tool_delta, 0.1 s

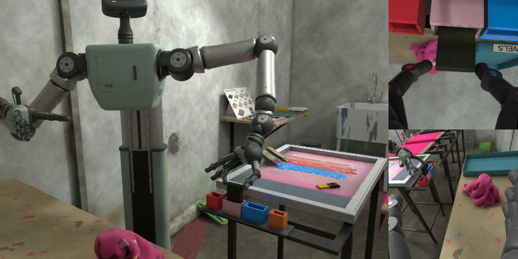R -459 167 943, 89 17 -42, -44 8 -90, 126, tips 0 -75 145, 23 74 147, 0 74 147, -23 74 147. L 122 357 913, -47 66 -59, 78 -1 -63, 53, tips 0 37 145, 23 -99 132, 0 -34 146, -23 -101 131. Base. Camera 1327, 0 20 98, 100 2 0

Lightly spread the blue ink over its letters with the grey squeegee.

R500500500500500500500 L489502483499501502505t500503500i500497498m500496501r500499500 B500500500
